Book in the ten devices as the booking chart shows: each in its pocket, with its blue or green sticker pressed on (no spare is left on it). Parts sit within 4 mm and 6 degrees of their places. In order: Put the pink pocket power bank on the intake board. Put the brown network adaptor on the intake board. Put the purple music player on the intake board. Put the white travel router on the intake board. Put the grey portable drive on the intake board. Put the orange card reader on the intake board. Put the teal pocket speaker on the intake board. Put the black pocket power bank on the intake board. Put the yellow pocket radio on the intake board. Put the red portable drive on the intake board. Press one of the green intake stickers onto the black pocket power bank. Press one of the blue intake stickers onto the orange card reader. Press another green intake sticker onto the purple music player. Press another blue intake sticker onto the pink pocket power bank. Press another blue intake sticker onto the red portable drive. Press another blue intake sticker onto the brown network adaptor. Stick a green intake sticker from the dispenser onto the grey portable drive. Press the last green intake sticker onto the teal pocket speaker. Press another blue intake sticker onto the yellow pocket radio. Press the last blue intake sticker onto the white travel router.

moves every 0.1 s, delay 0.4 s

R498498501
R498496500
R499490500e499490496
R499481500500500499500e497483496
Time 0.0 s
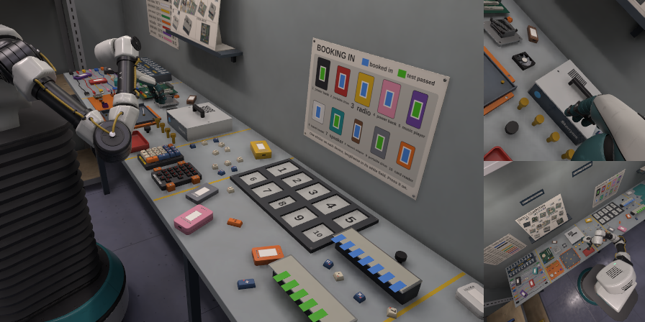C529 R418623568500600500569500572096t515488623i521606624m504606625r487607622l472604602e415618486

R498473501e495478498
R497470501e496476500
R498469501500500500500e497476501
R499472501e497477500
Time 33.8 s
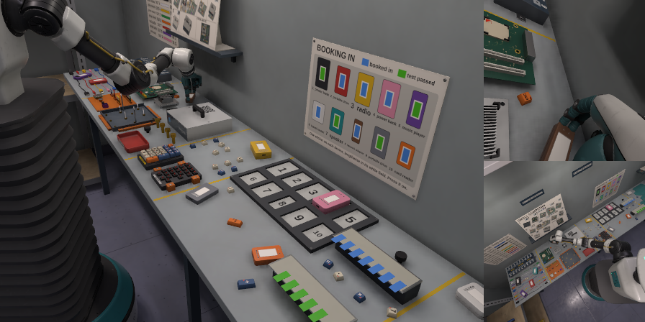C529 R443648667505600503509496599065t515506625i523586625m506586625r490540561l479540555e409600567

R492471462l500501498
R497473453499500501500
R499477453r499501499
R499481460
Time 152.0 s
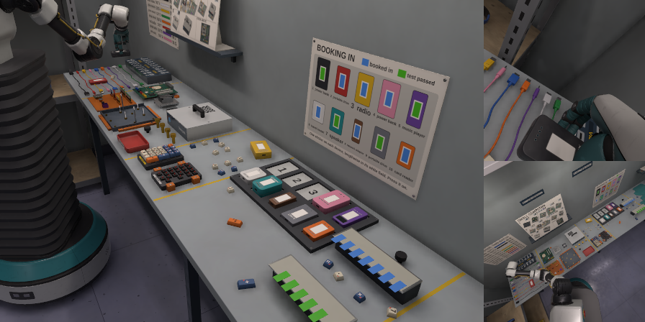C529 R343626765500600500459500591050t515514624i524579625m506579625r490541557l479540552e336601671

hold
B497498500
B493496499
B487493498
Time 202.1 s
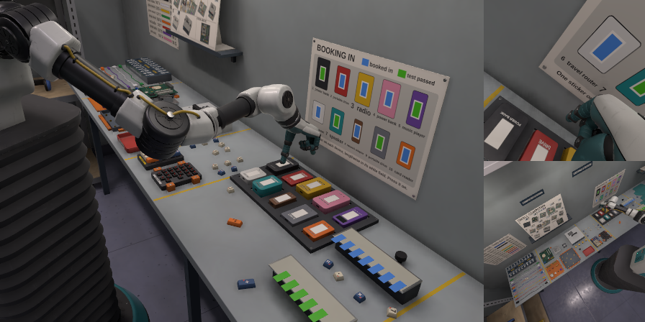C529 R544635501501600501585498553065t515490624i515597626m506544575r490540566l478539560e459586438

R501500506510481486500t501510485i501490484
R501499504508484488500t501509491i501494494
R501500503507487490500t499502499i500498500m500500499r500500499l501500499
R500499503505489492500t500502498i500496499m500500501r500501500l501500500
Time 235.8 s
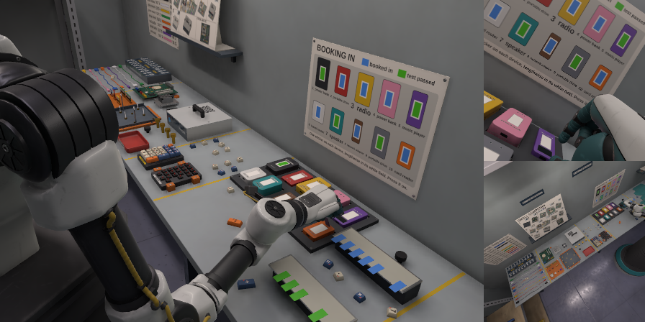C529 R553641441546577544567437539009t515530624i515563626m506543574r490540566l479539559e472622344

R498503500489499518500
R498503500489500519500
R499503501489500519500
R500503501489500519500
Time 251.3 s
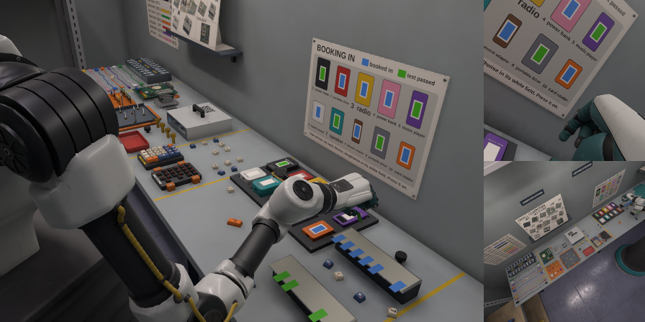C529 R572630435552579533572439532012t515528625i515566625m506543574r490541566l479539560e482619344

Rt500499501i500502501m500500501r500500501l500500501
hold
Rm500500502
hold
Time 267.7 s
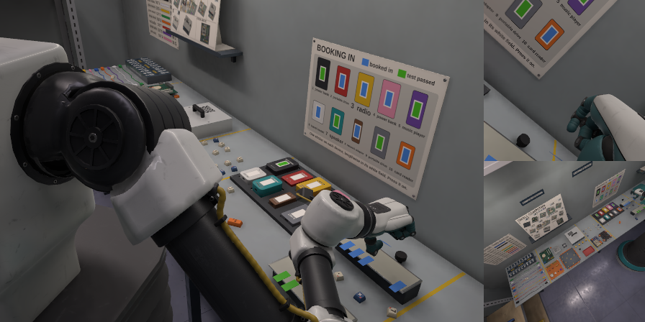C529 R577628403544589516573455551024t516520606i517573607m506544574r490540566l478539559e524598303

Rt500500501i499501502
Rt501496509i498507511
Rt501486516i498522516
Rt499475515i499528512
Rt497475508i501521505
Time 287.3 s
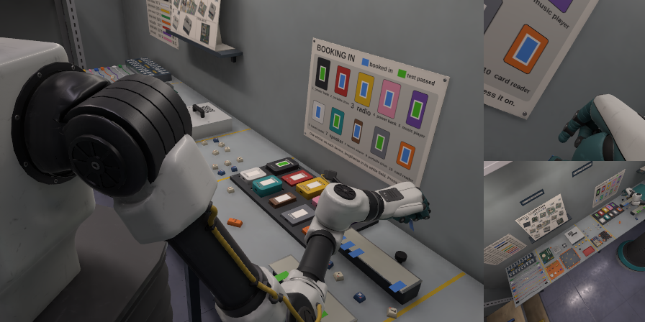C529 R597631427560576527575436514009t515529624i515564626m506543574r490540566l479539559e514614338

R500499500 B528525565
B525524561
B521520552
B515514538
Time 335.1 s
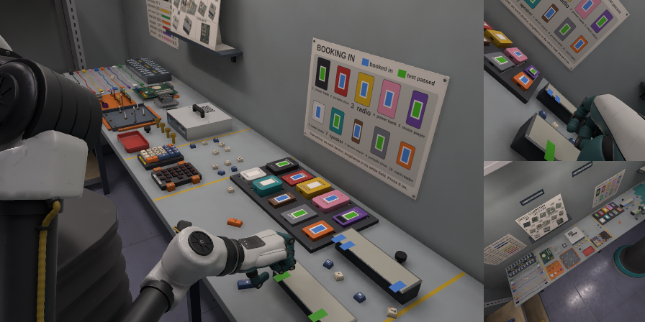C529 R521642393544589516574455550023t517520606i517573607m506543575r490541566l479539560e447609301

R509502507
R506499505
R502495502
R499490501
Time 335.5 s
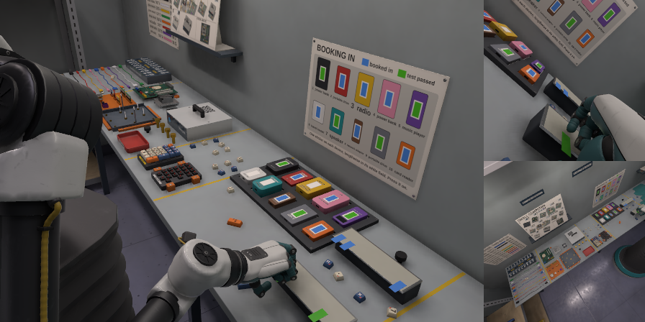C529 R523649394544589516574455550023t517520606i517573607m506543575r490541566l479539560e447610303

R499486501
R500483502
R503476503
R506467505
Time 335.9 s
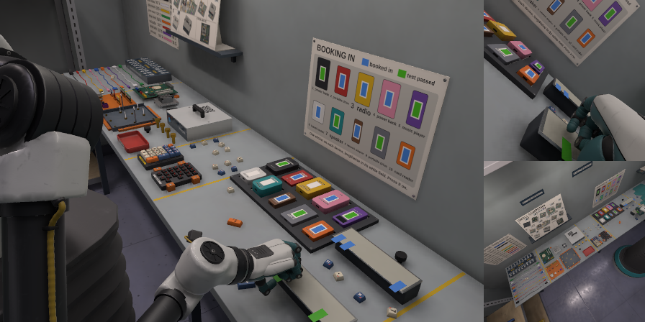C529 R525648395544589516574455550023t517520606i517573607m506543575r490541566l479539560e450611304

R508460507
R507459506
R504468504
R501483503
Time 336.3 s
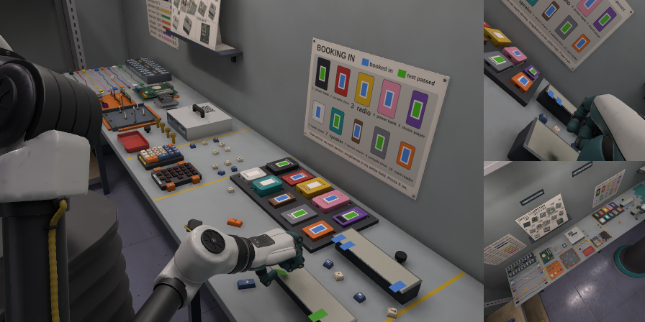C529 R526641396544589516574455550023t517520607i517573607m506543575r490541566l479539560e452610303

hold
R499499502
hold
hold
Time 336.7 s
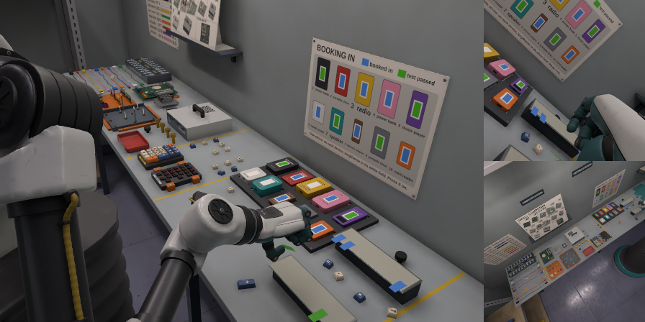C529 R528627397543589516573455551023t517520607i517573607m506543575r490541566l479539560e461609303

hold
R500499502
R501499503
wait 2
R499500501
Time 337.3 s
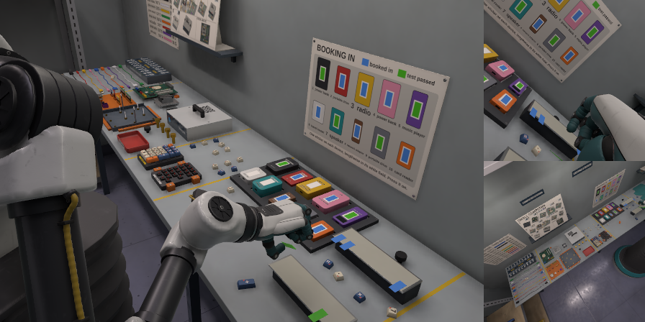C529 R528627397544589516574455550023t517520607i517573607m506543575r490541566l479539560e462609303

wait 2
Rt500499503i499503505
Rt501492512i498512514
Rt500481517i498528515
Rt498474513i500527510
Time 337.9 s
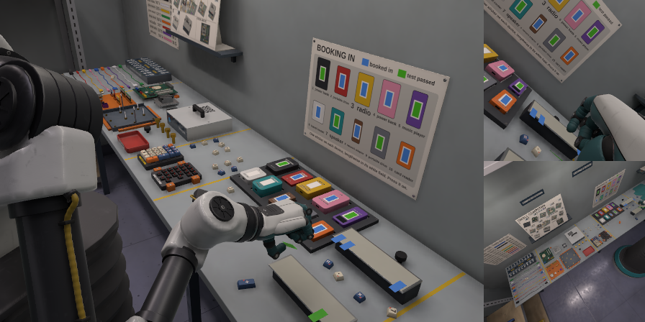C529 R529627398544589516574455550023t517520607i517573607m506543575r490541566l479539560e462609304

Rt499477505i501516503
Rt499487500i501502501
Rt499495499i500501500
Rt499498499
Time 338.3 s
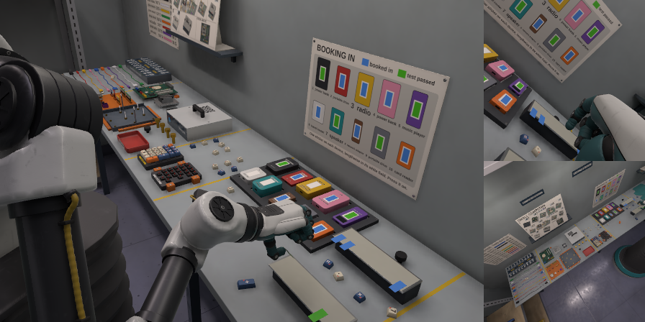C529 R529627398544589516574455550039t518512619i514588621m506543575r490541566l479539560e462609304

hold
hold
hold
hold
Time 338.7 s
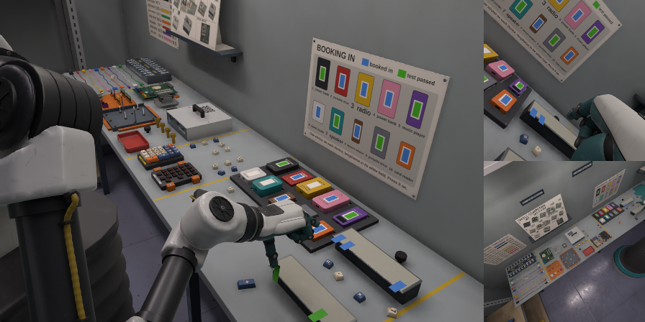C529 R529627398544589516574455550069t516489623i515604624m506543575r490541566l479539560e462609304

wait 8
R506500516501501499500t500504501i500498501
R512500532503503499500t500518501i500488501
R517501547505505498500t500517501
R519501554506506498500t500514500i500488500
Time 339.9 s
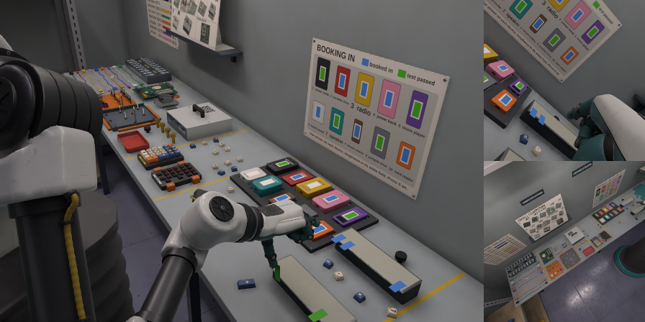C529 R529627398544589516574455550071t515488623i515604624m506543575r490541566l479539560e462609304

R520502558507506498500t500514500i500489500
R519502558507506498500t500515500i500488500
R518502557507506497500t500515500i500488500
R516502557507506497500t500511500i500488500
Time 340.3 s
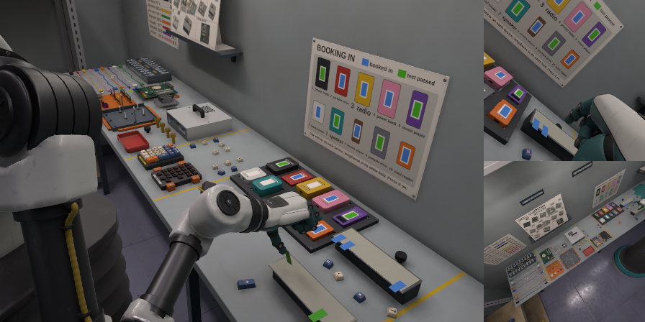C529 R533628408545587518575452546051t515502624i515594626m506543575r490541566l479539560e457618320

R514502557507506497500t500508500i500488500
R512502558507506496500t500507500i500488500
R511502557507506496500t500501499i500496499m500500499r500500499l500500499
R510502556507506496500t500501500i500496500
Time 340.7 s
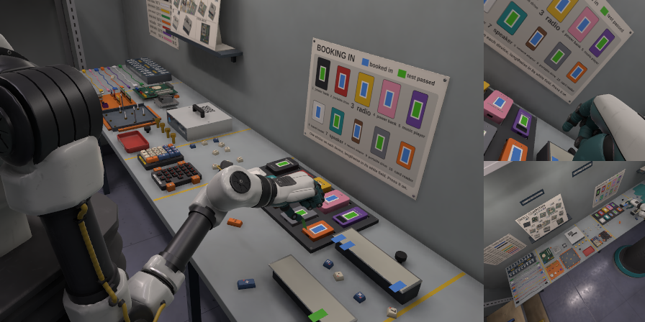C529 R541629431550584521577446535028t515519624i515580625m506543575r490541566l479539560e455624349

R508502549506506497500i500498500
R505501539505504497500t500503500i500495500m500500498r500500498l500500498
R502500522504502498500t499500500i500499500m499500500r500500501l501500500
Rt500504499i500496499m500500499r500500499l501500499
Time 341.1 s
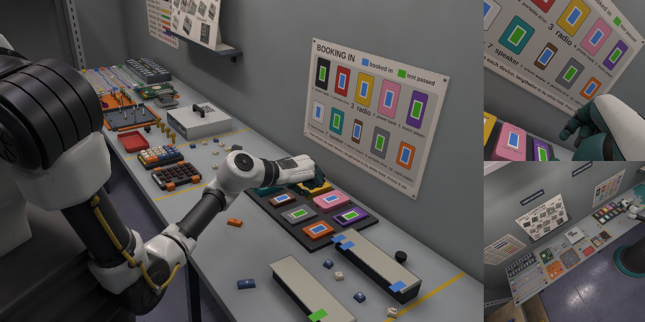C529 R546630454555580524577440523013t515527624i515566625m506543575r490541566l479539560e458621371

R499498500t500501500i500501500m500500501r500500501l500500501
R499498499500500500500t500503500i500496499
Rm500500498r500500498l500501499
Rm500500497r500500497l501500498
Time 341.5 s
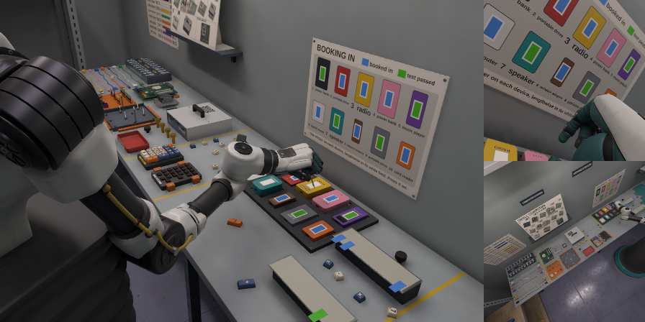C529 R549631470560576526575436514010t515528624i515563625m506543573r490540565l479539558e462615384

Rt500499501i500503501m500500501r500500501l500500501
hold
R498498497t500499500l500500502
hold
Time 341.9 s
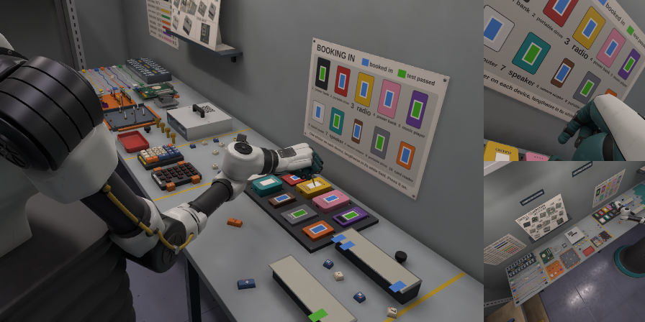C529 R549631470560575526575436513007t515531624i516561625m506543573r490540565l478539559e462615385

hold
hold
hold
B498495508
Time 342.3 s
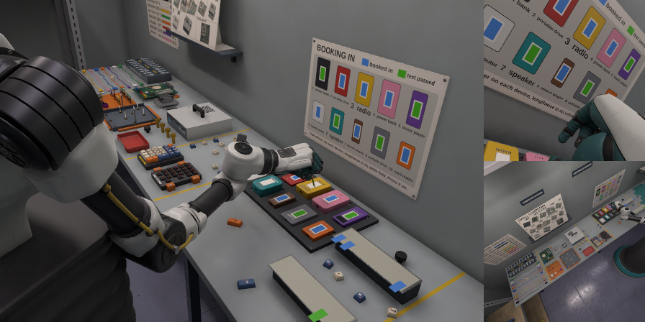C529 R549631470560576526575436513009t515530625i516563625m506543574r490540566l478539560e462615384

B495487522
B491477539
B488469551
B487463560
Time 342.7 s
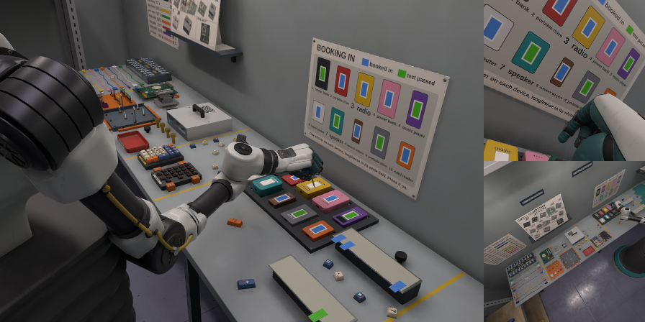C529 R549631470560576526575436513009t515530624i516563626m506543574r490540566l479539560e462615384

B486461565
B487462563
B488466556
B490473546
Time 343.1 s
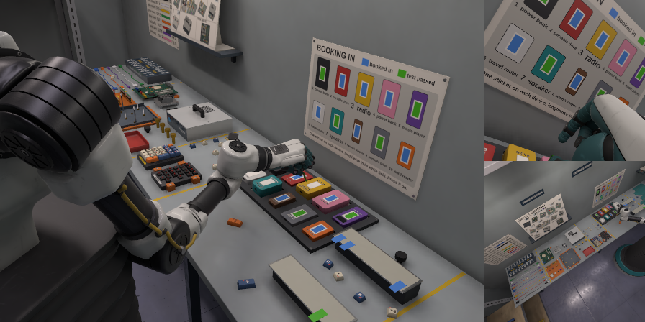C529 R543631477557575532573435521009t515530624i516564626m506543574r490540566l479539560e466615383

R497498501 B493482532
B497492515
hold
hold
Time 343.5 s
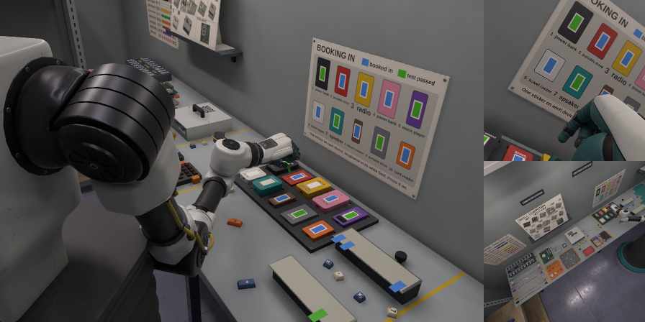C529 R533631488550576543568436534009t515530624i516564626m506543574r490540566l479539560e475615381

hold
hold
hold
hold
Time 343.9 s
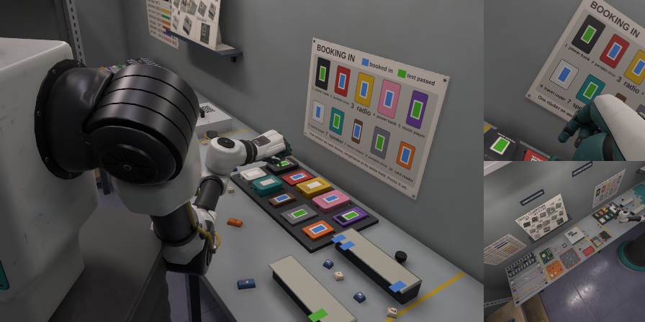C529 R529631492547576546566436538009t515530624i516564626m506543574r490540566l479539560e476615382

hold
hold
hold
R499498499
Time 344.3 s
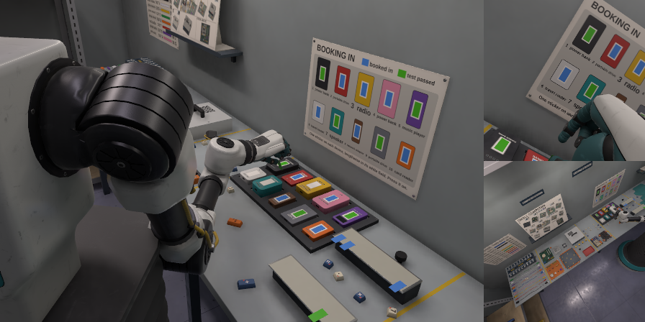C529 R529631492547576545566436538009t515530624i516564626m506543574r490540566l479539560e477615381

R500499499
R501506499
R501515500
R499515499
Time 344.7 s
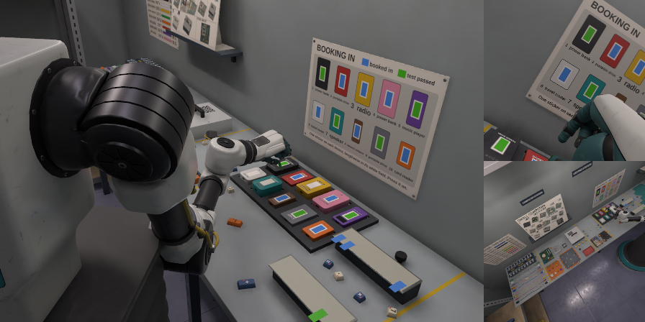C529 R529631492547576545566436538009t515530624i516564626m506543574r490540566l479539560e477615381

R495509498
R491503495
R487502492
R486502491499500502500
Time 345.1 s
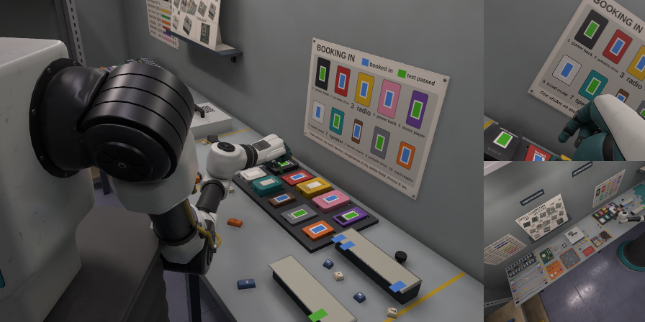C529 R529635492547576545566436538009t515530624i516564626m506543574r490540566l479539560e478615381

R487503492497500504500
R491501495495500509500
R494502496492500515500
R496502497490500518500
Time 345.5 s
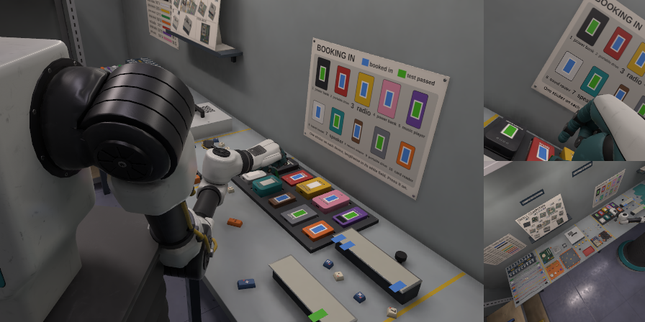C529 R526637490547576545566436538009t515530624i516564626m506543574r490540566l479539560e476616380

R497503498489500519500
R498503499489500519500
R499503500489500519500
R499503500489500519500
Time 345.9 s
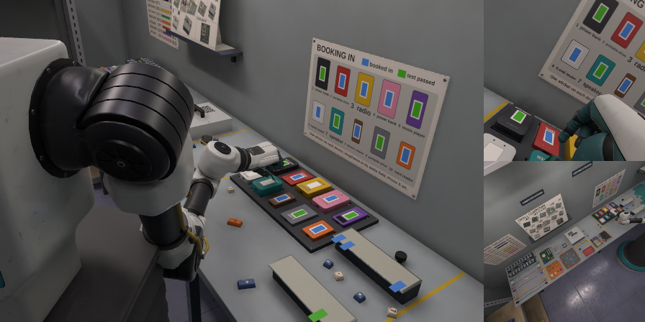C529 R523639487535585539575450543009t515530624i516564626m506543574r490540566l479539560e473616379

R500502500489500519500
R500502500489500519500
R500502500490500518500
R500501499493500513500
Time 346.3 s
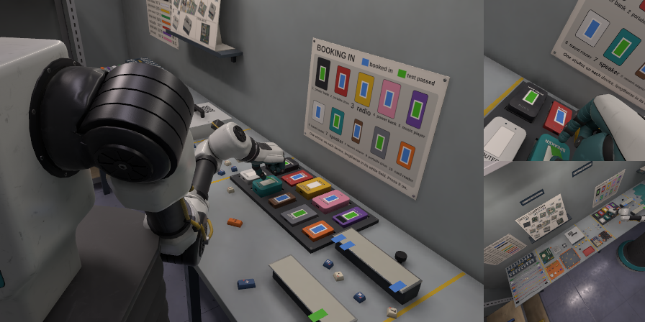C529 R521642487511596525584478549009t515530624i516564626m506543574r490540566l479539560e474613385

hold
hold
hold
hold
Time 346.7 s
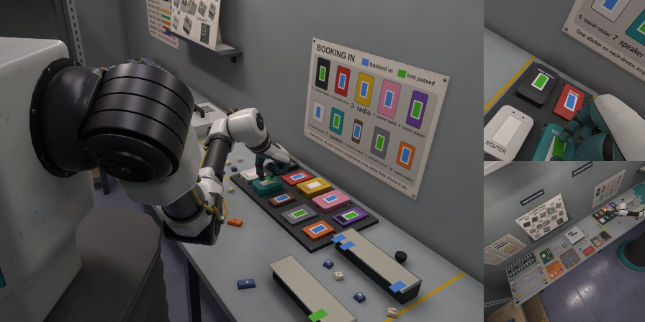C529 R521644487487599511586506550009t515530624i516564626m506543574r490540566l479539560e480608392

hold
hold
hold
hold
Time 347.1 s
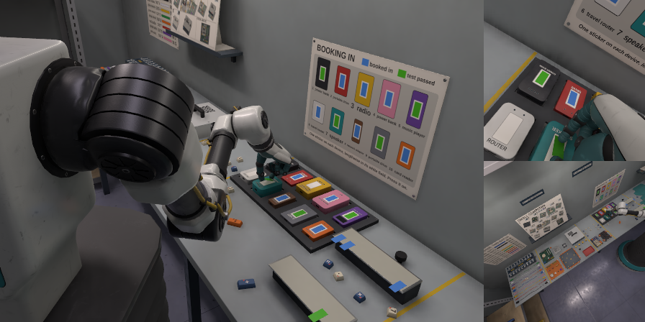C529 R521644486484598509586509550009t515530624i516564626m506543574r490540566l479539560e482607394

hold
hold
hold
hold
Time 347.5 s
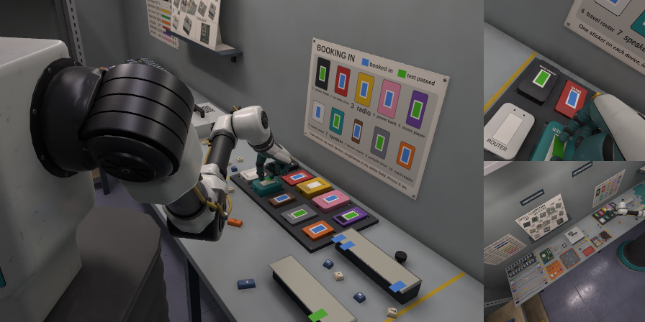C529 R521644486484598509586509550009t515530624i516564626m506543574r490540566l479539560e482607394

R498502499
R498505499499500501500
R499505499497500505500
R500503499494500509500i499501500
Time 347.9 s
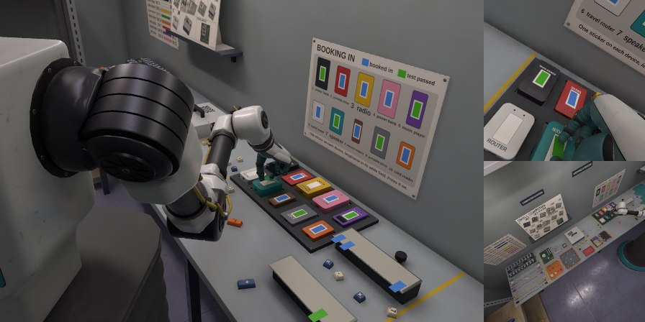C529 R521644486484598509586509550009t515530624i516564626m506543574r490540566l479539560e482607394

R501503500493500512500
R500504499493500512500
R499506498494500509500
Ri499503501
